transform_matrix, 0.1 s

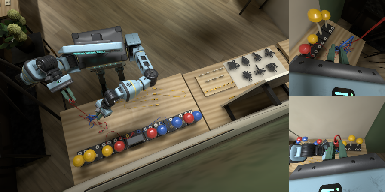R 502 -179 1410, 79 29 -54, 34 -94 0, 13. L 555 -113 1155, 31 -61 -73, -90 -44 -1, 13. Base. Camera 848 85 2208, -33 13 -94, 24 97 5
right matrix: 0.507 0.340 0.792 0.502 0.179 -0.940 0.289 -0.179 0.843 -0.005 -0.537 1.410; gripper: 0.013
left matrix: 0.317 -0.897 0.308 0.555 -0.656 -0.442 -0.611 -0.113 0.684 -0.008 -0.729 1.155; gripper: 0.013
base: 0.000 0.000 0.000

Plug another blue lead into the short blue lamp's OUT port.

right matrix: 0.507 0.340 0.792 0.502 0.179 -0.940 0.289 -0.180 0.843 -0.005 -0.538 1.410; gripper: 0.000
left matrix: 0.313 -0.896 0.314 0.558 -0.644 -0.443 -0.624 -0.102 0.699 -0.007 -0.715 1.182; gripper: 0.000
